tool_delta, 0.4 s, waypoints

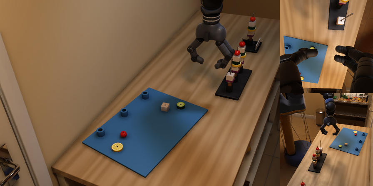R 210 706 1146, 1 100 0, 88 -1 -47, 48, tips 0 -36 158, 15 34 160, -15 34 160. Base. Camera 897, -5 58 81, 100 8 0

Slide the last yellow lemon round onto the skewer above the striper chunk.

R372429530500500500500t500500500i500500500m500500500 B500500500
